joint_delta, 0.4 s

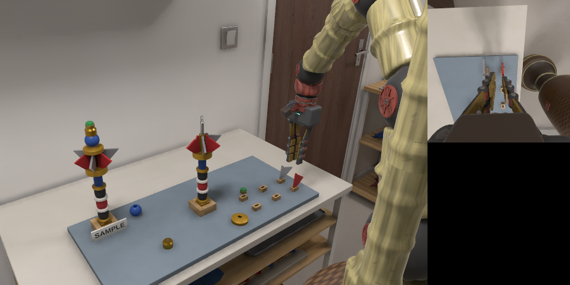R joints 31 13 27 90 4 51 53, 527 -278 914, 0 6 -100, -100 -7 -1, 16. Torso joints 139. Base. Camera -172 520 1471, 74 -51 -44, -56 -83 1

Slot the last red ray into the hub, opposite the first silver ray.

R520514513501494474483500 B500500500
